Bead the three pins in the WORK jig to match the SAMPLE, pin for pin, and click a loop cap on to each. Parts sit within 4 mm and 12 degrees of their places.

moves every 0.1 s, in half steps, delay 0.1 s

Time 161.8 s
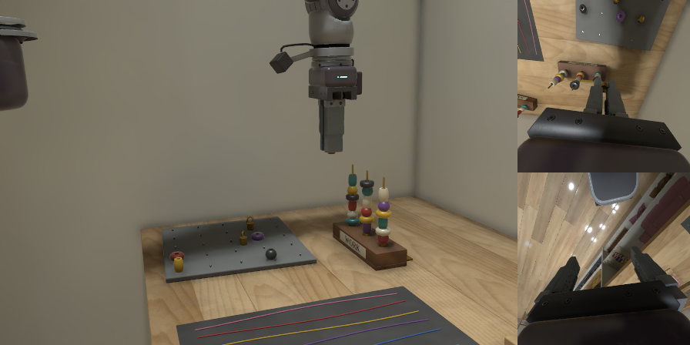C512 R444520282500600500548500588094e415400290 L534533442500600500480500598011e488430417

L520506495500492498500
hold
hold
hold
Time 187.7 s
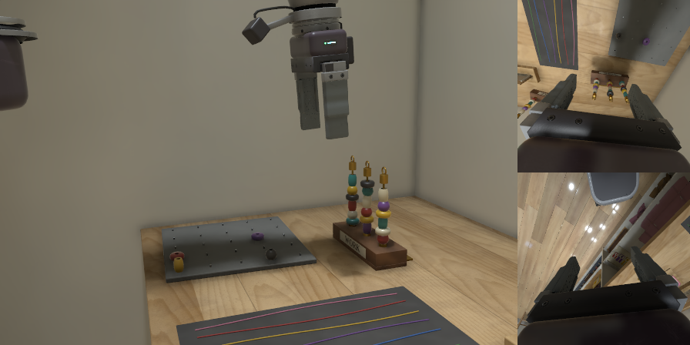C512 R444520282499600500548500588094e415400290 L522522415507600502477500597094e477410401

L421488509503498497500
L438492507503498497500
L457494506503496495500
L472496503
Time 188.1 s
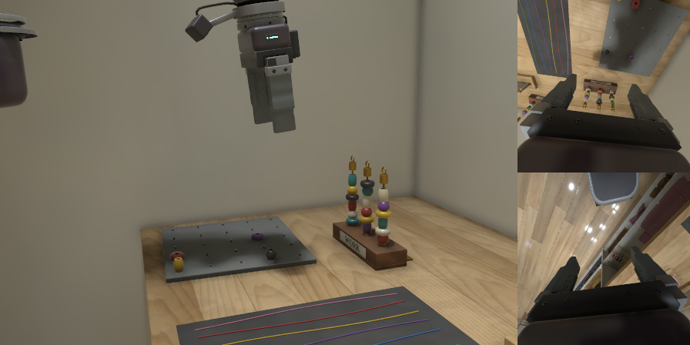C512 R444520282500600500548500588094e415400290 L506519417511599504475498597094e468402401

L487496501500498498500
L494498500
hold
hold
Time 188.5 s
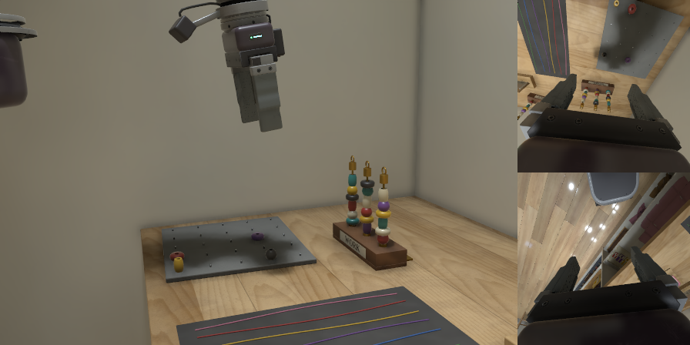C512 R444520282500600500548500588094e415400290 L503519418513599505473498596094e465401401

L498498500
hold
hold
hold
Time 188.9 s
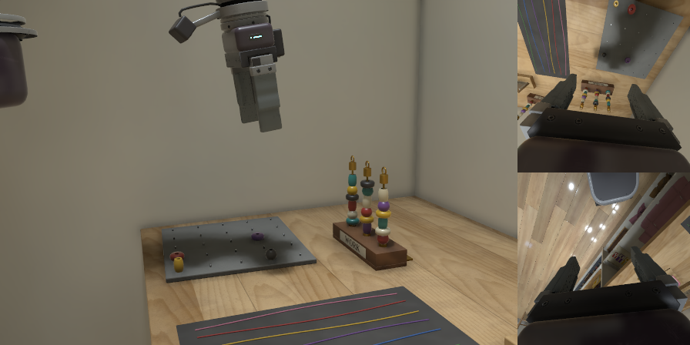C512 R444520282500600500548500588094e415400290 L503519418513599505473498596094e465401401

hold
hold
hold
hold
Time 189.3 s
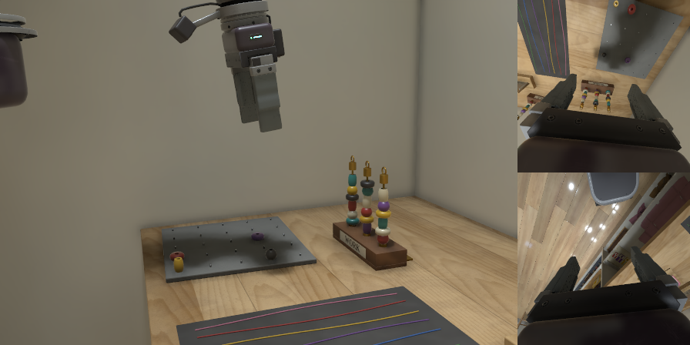C512 R444520282500600500548500588094e415400290 L503519418512599505473498596094e465401401

done
